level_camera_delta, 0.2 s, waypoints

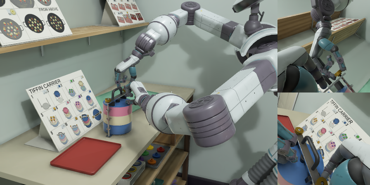R -65 435 1498, 0 100 0, -95 0 -31, 11, tips 21 36 153, 23 80 154, 9 54 92. L -48 454 1391, -52 55 65, 19 82 -54, 3, tips 21 -41 154, 24 -75 155, 9 -54 93. Base. Camera 635, 0 29 96, 100 -1 0

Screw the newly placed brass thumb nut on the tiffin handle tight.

R500501500499540500489t501512497i502489498m500500496 L499507501500500500517t501517502i499500500m499500500 B500500500
